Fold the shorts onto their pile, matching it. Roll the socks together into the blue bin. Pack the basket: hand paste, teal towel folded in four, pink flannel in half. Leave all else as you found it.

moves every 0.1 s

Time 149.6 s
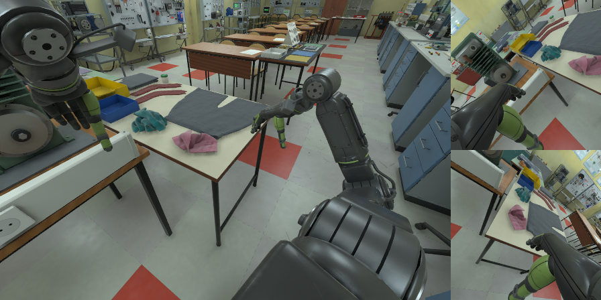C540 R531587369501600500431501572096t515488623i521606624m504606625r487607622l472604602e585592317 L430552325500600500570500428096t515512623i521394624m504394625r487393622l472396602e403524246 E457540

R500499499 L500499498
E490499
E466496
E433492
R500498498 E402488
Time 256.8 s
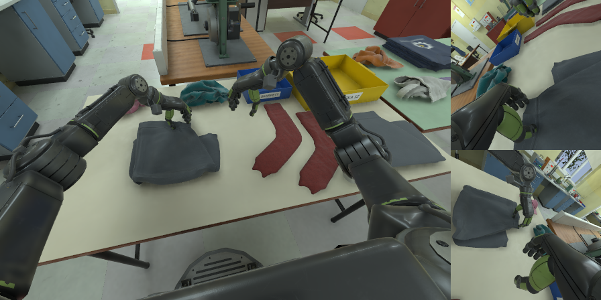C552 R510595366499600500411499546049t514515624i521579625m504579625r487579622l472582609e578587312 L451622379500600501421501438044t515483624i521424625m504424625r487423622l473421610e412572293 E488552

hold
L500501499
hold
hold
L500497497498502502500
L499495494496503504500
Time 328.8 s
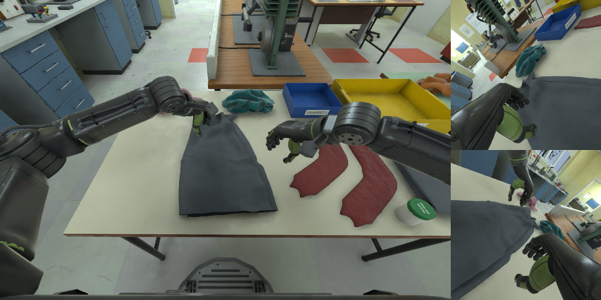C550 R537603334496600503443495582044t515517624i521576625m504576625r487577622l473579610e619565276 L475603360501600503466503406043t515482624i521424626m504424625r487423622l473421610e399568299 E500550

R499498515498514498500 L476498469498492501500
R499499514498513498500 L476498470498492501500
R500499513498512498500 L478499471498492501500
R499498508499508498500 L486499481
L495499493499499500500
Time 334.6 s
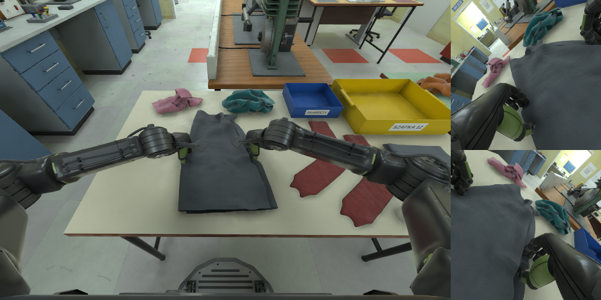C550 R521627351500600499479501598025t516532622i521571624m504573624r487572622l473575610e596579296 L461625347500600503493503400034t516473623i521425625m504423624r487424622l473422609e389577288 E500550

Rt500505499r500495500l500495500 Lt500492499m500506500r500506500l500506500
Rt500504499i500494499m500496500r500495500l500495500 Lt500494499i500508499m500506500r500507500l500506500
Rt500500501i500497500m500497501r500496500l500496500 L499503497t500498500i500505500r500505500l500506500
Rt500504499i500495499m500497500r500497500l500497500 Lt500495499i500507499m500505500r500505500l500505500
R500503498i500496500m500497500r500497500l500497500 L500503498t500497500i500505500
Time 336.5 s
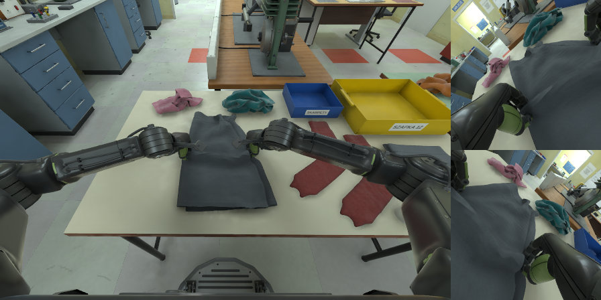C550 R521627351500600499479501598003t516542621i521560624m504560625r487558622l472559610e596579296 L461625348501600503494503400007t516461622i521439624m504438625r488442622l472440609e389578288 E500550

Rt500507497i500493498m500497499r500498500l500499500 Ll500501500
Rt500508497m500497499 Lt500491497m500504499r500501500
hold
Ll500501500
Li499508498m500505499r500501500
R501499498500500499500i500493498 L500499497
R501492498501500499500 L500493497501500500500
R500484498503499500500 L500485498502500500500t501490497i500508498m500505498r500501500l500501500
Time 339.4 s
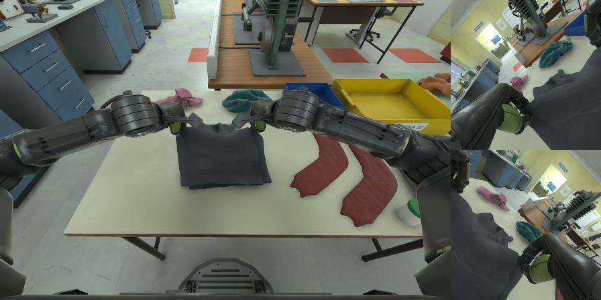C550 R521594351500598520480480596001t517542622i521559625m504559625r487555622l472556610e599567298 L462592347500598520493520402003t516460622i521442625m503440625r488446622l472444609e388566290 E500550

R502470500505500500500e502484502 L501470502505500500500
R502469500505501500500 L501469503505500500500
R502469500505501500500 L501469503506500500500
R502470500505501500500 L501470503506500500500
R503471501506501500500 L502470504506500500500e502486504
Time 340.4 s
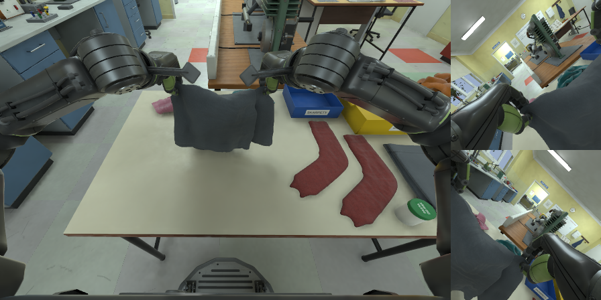C550 R523563356500592540483461591001t517542622i521559625m504559625r487555622l472556610e598555300 L463562356500592540492539408003t516459622i522442625m503440625r488446622l472444609e391554295 E500550

R505475515506501501500 L505475518506501500500
R505476516506501501500 L505477519506501500500
R505478516506502500500e499491501 L505478519506500500500e505497505
R505479516506502500500 L505479520506500500500e509490506
R505481515505501501500 L505481519505501500500e509492506
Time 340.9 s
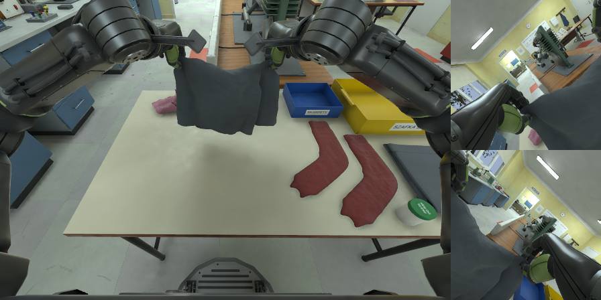C550 R526551366500587549486452586001t517542622i521558625m504559625r487555622l472556610e597550301 L466549367500587549491548413003t516459622i522442625m503440625r488446622l472444609e396549299 E500550

R505482515505501501500 L504482518505501500500e509496506
R504487512 L503487513504500500500e506497504
R501494505 L501495506
R500497499501500500500
hold
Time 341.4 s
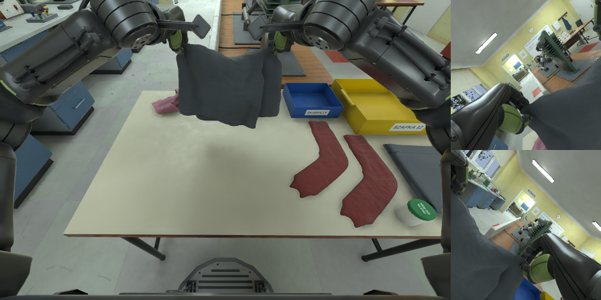C550 R527546371500585553487448584001t517542622i521558625m504559625r487555622l472556610e597549301 L467545373500585553490553415003t516459622i522442625m503440625r488446622l472444609e399548300 E500550

hold
hold
hold
hold
L500498498
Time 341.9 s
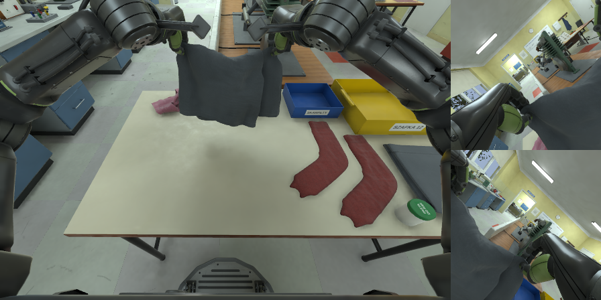C550 R527546371500585553488447584001t517542622i521558625m504559625r487555622l472556610e597549301 L467545373500585553490553416003t516459622i522442625m503440625r488446622l472444609e399548300 E500550

hold
hold
hold
hold
hold
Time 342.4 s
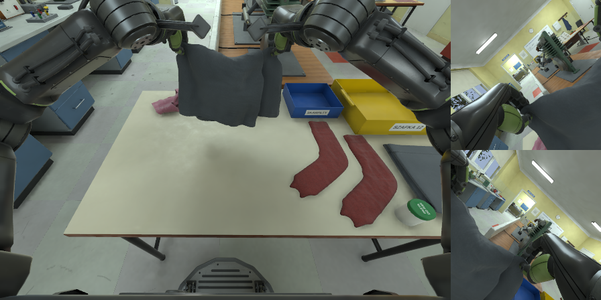C550 R527546371500585553488447584001t517542622i521558625m504559625r487555622l472556610e597549301 L467545373500585553490553416003t516459622i522442625m503440625r488446622l472444609e399548300 E500550

hold
hold
hold
hold
hold
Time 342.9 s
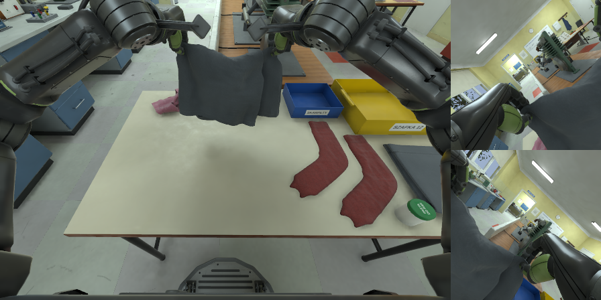C550 R527546371500585553488447584001t517542622i521558625m504559625r487555622l472556610e597549301 L467545373500585553490553416003t516459622i522442625m503440625r488446622l472444609e399548300 E500550

hold
hold
hold
hold
hold
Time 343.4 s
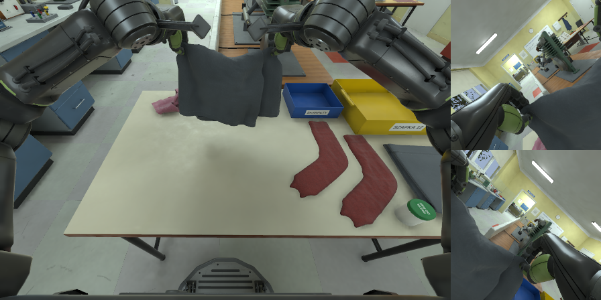C550 R527546371500585553488447584001t517542622i521558625m504559625r487555622l472556610e597549301 L467545373500585553490553416003t516459622i522442625m503440625r488446622l472444609e399548300 E500550

hold
hold
hold
hold
hold
hold
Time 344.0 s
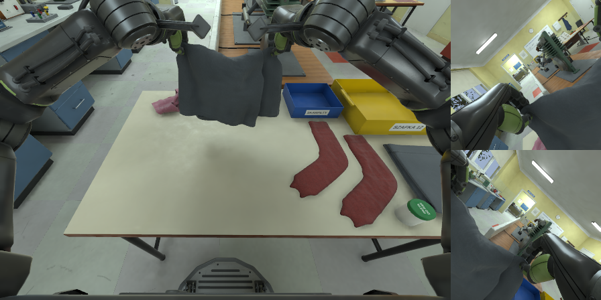C550 R527546371500585553488447584001t517542622i521558625m504559625r487555622l472556610e597549301 L467545373500585553490553416003t516459622i522442625m503440625r488446622l472444609e399548300 E500550

B500499500
B499495500
B498489500
B496483500
B495477499
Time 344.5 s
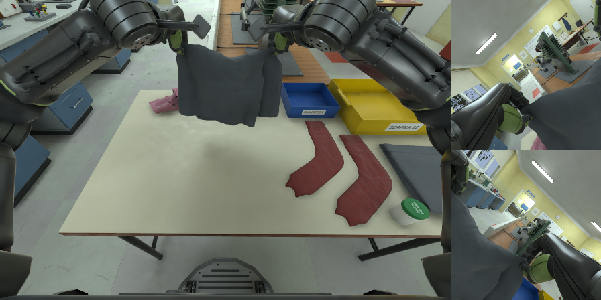C550 R528546371500585553487447584001t517542622i521558625m504559625r487555622l472556610e596549301 L468545373500585553490553416003t516459622i522442625m503440625r488446622l472444609e398548300 E500550

B494472499
B494466499
B493461500
B492457500
B491453499
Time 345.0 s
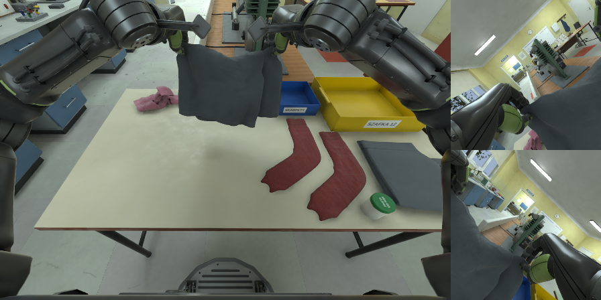C550 R527546371500585553488447584001t517542622i521558625m504559625r487555622l472556610e595549301 L467545373500585553490553416003t516459622i522442625m503440625r488446622l472444609e397548301 E500550

B490449499
B489445499
B488441499
B487438499
B487436499
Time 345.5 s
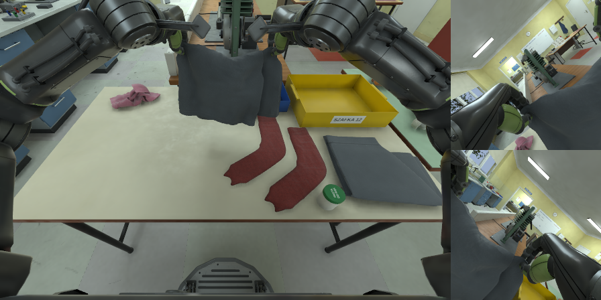C550 R527546371500585553487447584001t517542622i521558625m504559625r487555622l472556610e593549301 L467545373500585553490553416003t516459622i522442625m503440625r488446622l472444609e395548301 E500550

B487434499
B487433499
B486431499
B487431499
B487430499
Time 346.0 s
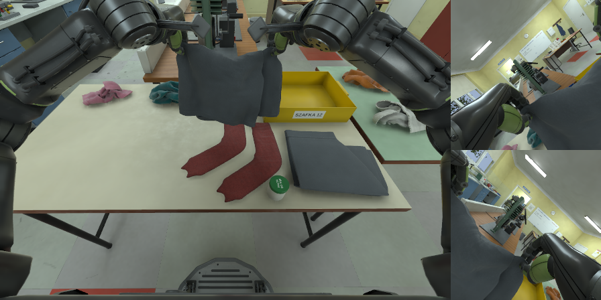C550 R527546371500585553488447584001t517542622i521558625m504559625r487555622l472556610e593549302 L467545373500585553490553416003t516459622i522442625m503440625r488446622l472444609e395548301 E500550

B486431499
B486431499
B487433499
B487434499
B487437499
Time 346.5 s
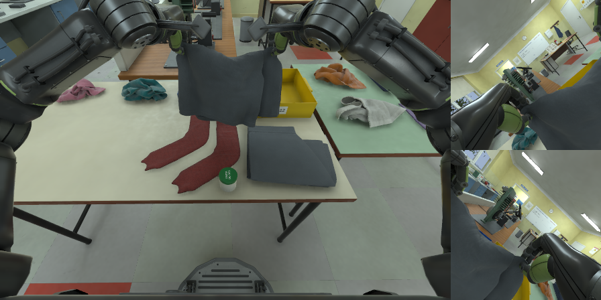C550 R527546371500585553488447584001t517542622i521558625m504559625r487555622l472556610e593549302 L467545373500585553490553416003t516459622i522442625m503440625r488446622l472444609e395548301 E500550

B488439499
B489442499
B489445500
B490449500
B491454499
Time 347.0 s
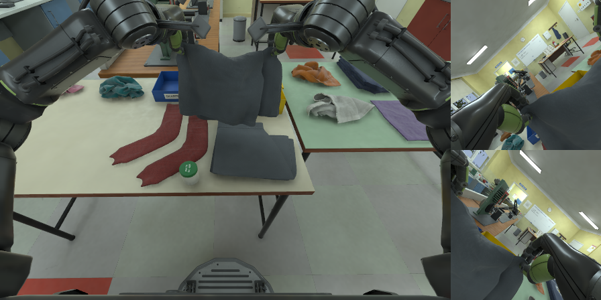C550 R527546371500585553488447584001t517542622i521558625m504559625r487555622l472556610e594549302 L467545373500585553490553416003t516459622i522442625m503440625r488446622l472444609e396548301 E500550

B492458499
B493463500
B494468500
B495474499
B496480499
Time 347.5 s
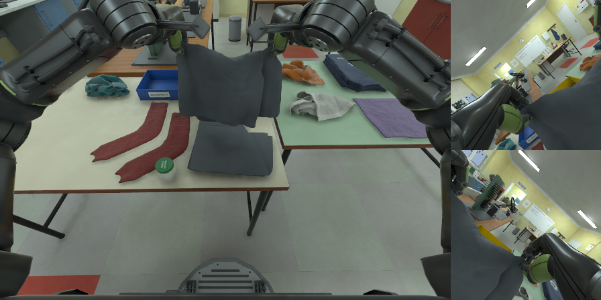C550 R527546371500585553488447584001t517542622i521558625m504559625r487555622l472556610e595549301 L467545373500585553490553416003t516459622i522442625m503440625r488446622l472444609e397548301 E500550

B497485500
B498491500
hold
hold
hold
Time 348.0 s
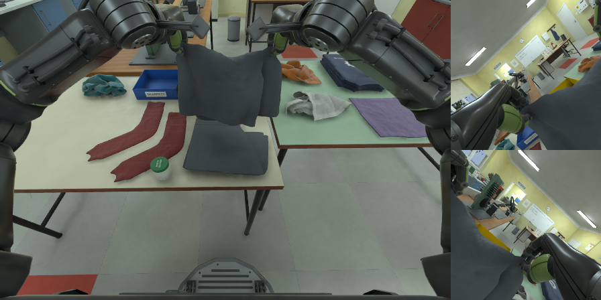C550 R527546371500585553487447584001t517542622i521558625m504559625r487555622l472556610e597549301 L467545373500585553490553416003t516459622i522442625m503440625r488446622l472444609e399548300 E500550

hold
hold
hold
hold
hold
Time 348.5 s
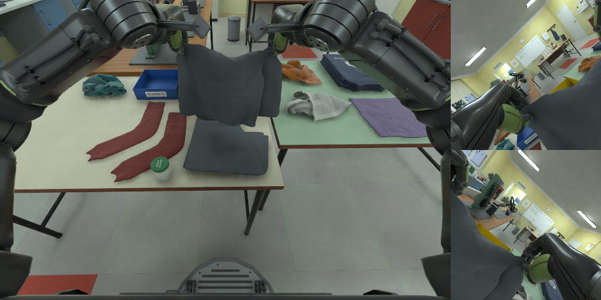C550 R527546371500585553488447584001t517542622i521558625m504559625r487555622l472556610e597549301 L467545373500585553490553416003t516459622i522442625m503440625r488446622l472444609e399548301 E500550

hold
hold
hold
hold
hold
hold
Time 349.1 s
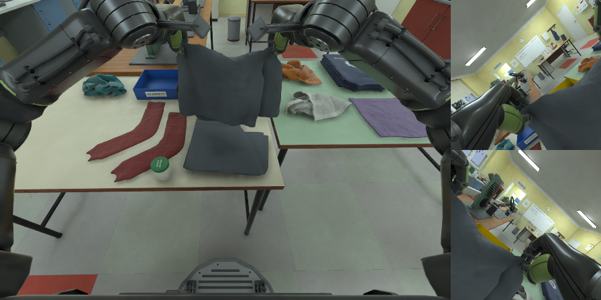C550 R527546371500585553488447584001t517542622i521558625m504559625r487555622l472556610e597549301 L467545373500585553490553416003t516459622i522442625m503440625r488446622l472444609e399548300 E500550

R500499513 L500499514
R501499527 L500499529
R502500534500501501500 L500501536
R502499533 L500501535
R502499531 L500500532
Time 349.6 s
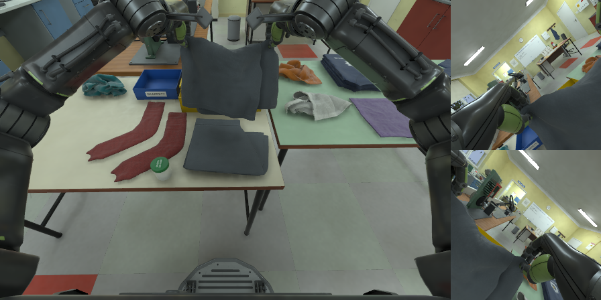C550 R528547386500585553489448585001t517542622i521558625m504559625r487555622l472556610e592550304 L467545389500585552490552415003t516459622i522442625m503440625r488446622l472444609e405549304 E500550

R502499528501501501500 L500500530
R502501524e489498506 L501501526501499500500e514497506
R501502522501501501500 L501502523
R501502517 L500502518
R500503512500501501500 L500504514
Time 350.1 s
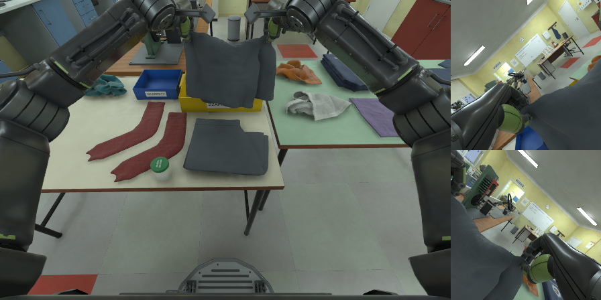C550 R528548399500585553491447584001t517542622i521558625m504559625r487555622l472556610e586549307 L467547403500585553491553415003t516459622i522442625m503440625r488446622l472444609e412548307 E500550

R501503508 L500504508
R500505503 L500505503
R500510499 L499510499
R500516497 L500517497
R500521495 L500522494
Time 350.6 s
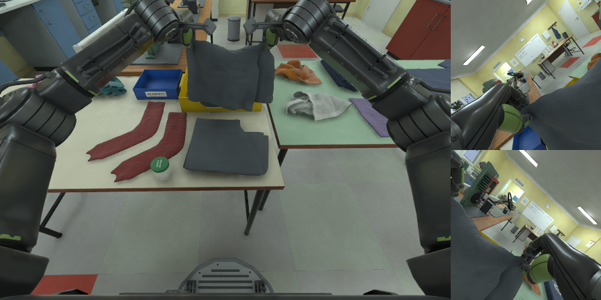C550 R528555400500585553491447585001t517542622i521558625m504559625r487555622l472556610e586553307 L468554404500585553491553416003t516459622i522442625m503440625r488446622l472444609e413551308 E500550

R500521493 L500521493
R500512494 L500512495
L500503497
hold
R500499499
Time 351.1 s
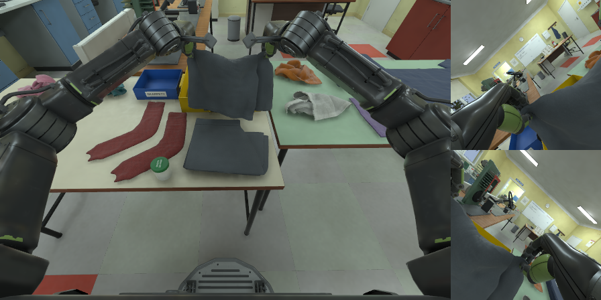C550 R529560399500585553491447584001t517542622i521558625m504559625r487555622l472556610e587556306 L468559403500585553491553416003t516459622i522442625m503440625r488446622l472444609e411555307 E500550

hold
hold
hold
R500503493 L499503493
R500509488 L499509487499500500500
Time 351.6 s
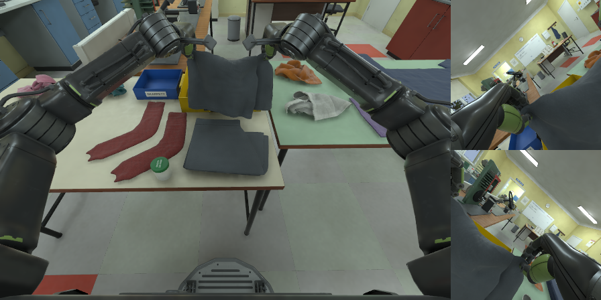C550 R529562398500585553491447585001t517542622i521558625m504559625r487555622l472556610e588557306 L467560401500585553491553416003t516459622i522442625m503440625r488446622l472444609e410555306 E500550

R500512485500501501500 L499512485
R500513484e508506495 L500513485
R499514484499500500500 L499514484
R499514484 L499514483e491506495
R499515483499500500500 L499514482499500500500
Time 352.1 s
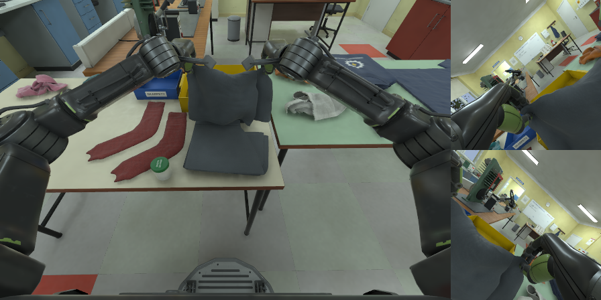C550 R528570390499585552492448585001t517542622i521558625m504559625r487555622l472556610e593561303 L467568393499585552491552415003t516459622i522442625m503440625r488446622l472444609e405560303 E500550

R500515482 L500514482
R500515482 L499515482499500500500
R499516482499500500500 L499515481
R499517481 L499516481499500500500
R499517481499500500500 L499517480
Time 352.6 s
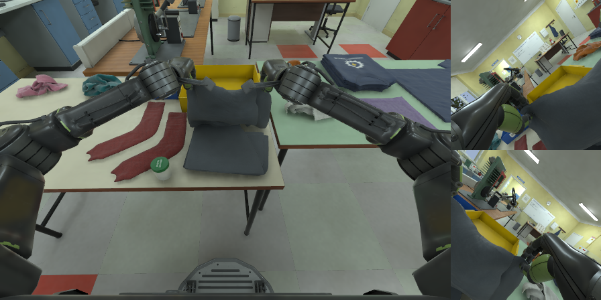C550 R528579380499586551492449586001t517542622i521558625m504559625r487555622l472556610e597567299 L467577384500586551491551414003t516459622i522442625m503440625r488446622l472444609e400565300 E500550

R499517480 L499517480499500500500
R500517480499500500500 L499516480
R499517480e506507493 L500516480499500500500e492506493
R499517480499500500500e506506493 L499517479
R499518480 L499518479499500501500
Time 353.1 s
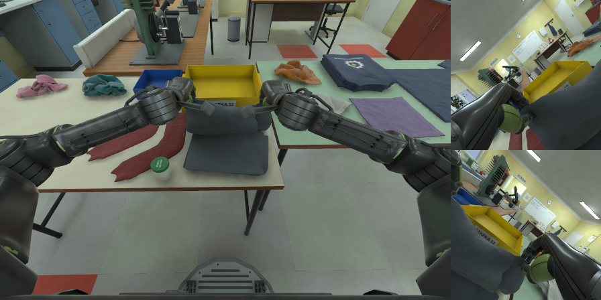C550 R528589370499587550492450586001t517542622i521558625m504559625r487555622l472556610e600571295 L466588373499587550491550414003t516459622i522442625m503440625r488446622l472444609e395570296 E500550

R499519480499500500500 L499519479
R499519480 L500518480499500500500
R499518480499500500500 L499518480
R498518480 L499518480499500500500
R499517480499500500500 L499517480499500500500i499507498
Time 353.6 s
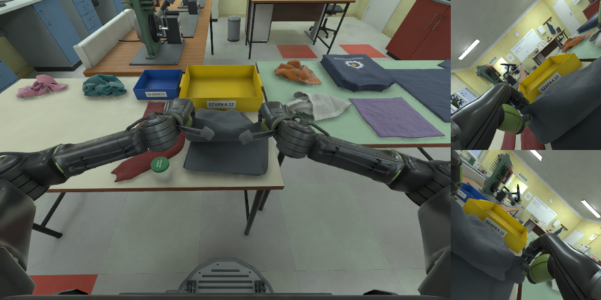C550 R527600359499587549492451587001t517542622i521558625m504559625r487555622l472556610e603578291 L466598363499587548491548413003t516459622i522443625m503440625r488446622l472444609e392576291 E500550

R499517480 L499516479499500500500
R499516480499500500500e503506495 L499515479499500500500e494506492
R499515480 L499514480499500500500m501505498e495505493
R499513480499500500500 L499513480499500500500e495507492
R498512480 L499512479499500500500e495506492
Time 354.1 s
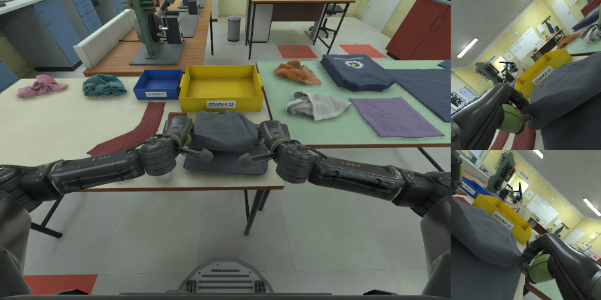C550 R527608349499588547492453588001t517542622i521558625m504559625r487555622l472556610e604582287 L466607352499588547491547412003t516459622i521443625m504440625r488446622l472444609e390580287 E500550

R498511480499500500500 L499511479
R498510479498500500500 L499509480498500500500
R499509479 L499508479i499507497
R499507480498500500500 L498507480498500500500
R499506480 L498507480
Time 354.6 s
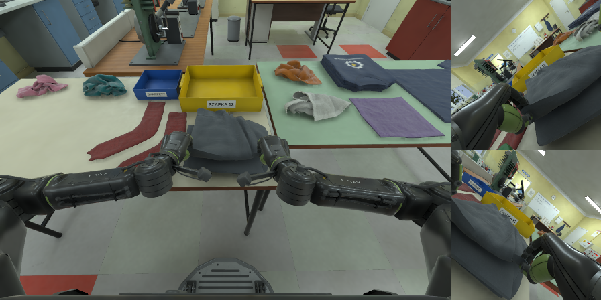C550 R526614338499589545492455589001t517542622i521558625m504559625r487555622l472556610e605586284 L465612342499589545491544411003t516459622i520443625m504440625r488446622l472444609e388583283 E500550

R499506481499500499500 L499506481499500500500
R499505483499500499500 L499505482
R499503489499500500500 L499502489499500500500
hold
hold
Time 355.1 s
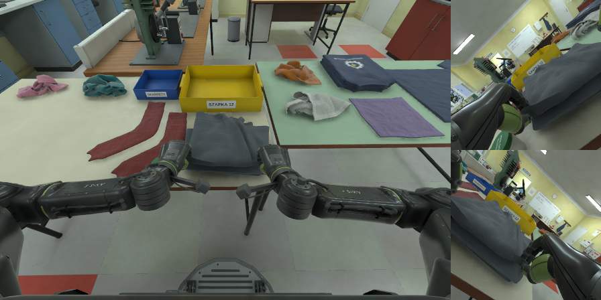C550 R526616333499590544492456590001t517542622i521558625m504559625r487555622l472556610e605588282 L465614336499590543491543410003t516459622i520443625m504441625r488446622l472444609e386585280 E500550

hold
hold
hold
R501499496498500500500 L501499495498500500500
R502499492496500500500 L502500491497500500500e502497504
R502499491496500500500 L503499490496500500500e501498504
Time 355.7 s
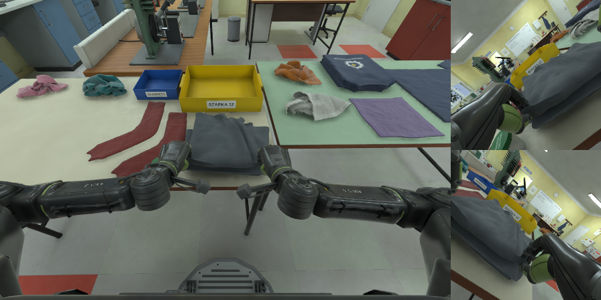C550 R526616331499591541492459591001t517542622i521559625m504559625r487555622l472556610e605588282 L465614334499591541491541409003t516459622i520443625m504441625r488446622l472444609e387584281 E500550

R502499491496500500500 L503500490495500500500e503499504
R502500491496500499500 L503500490495500500500
R502500492496499499500e502495501 L502500491496500501500
R501499494497499500500e502495501 L502499494
Re501497501
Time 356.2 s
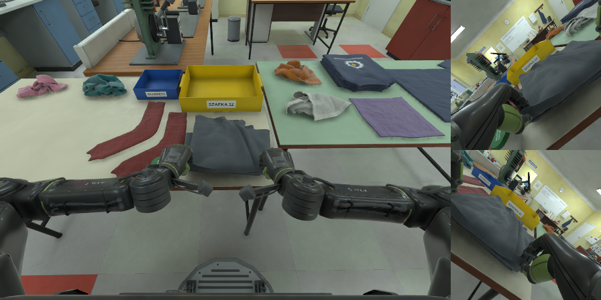C550 R527616327499594535491465593001t517542622i521558625m504559625r487555622l472556610e606586283 L466614330499594535491534407003t516459622i520443625m504441625r488446622l472444609e388584283 E500550

hold
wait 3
Rt500507497i500494498m500498499r500501500l500502500 Lt501492497i500506498m500503499r500499500l500499501
Rt499497500i500502500m500504500r500507500l500507500 Lt500502500i500498500m500497500r500492500l499492501
Rt498485502i500510501m500510501r500512500l500511500 Lt499514502i501489501m500490501r500485500l500488501
Rt498481503i500512501m500512501r500515500l500514500 Lt499518502i500486501m500488501r500488499l501485500
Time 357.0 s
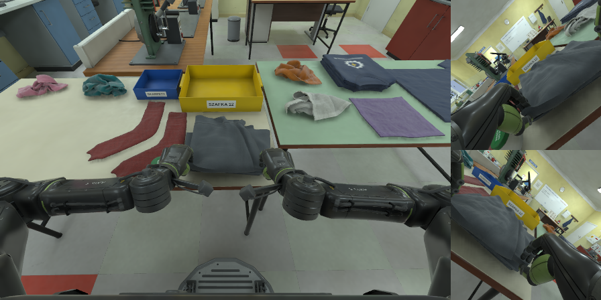C550 R527616327499594534491466594015t516534623i521564625m504565625r487563622l472564610e606586283 L467614330499594535491534407015t515466623i521437625m504435625r488436622l471435610e388584283 E500550

Rt499483502i500511501r500510500l500511500 Lt500518501i500488500m500490500r500490500
Rt500491501i500505500r500506500 Lt500509501i500494500m500496500r500494500l501493499
Rt500497500 Lt500503500i500499500
Rl501501500 Lt500499500
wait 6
R501499500
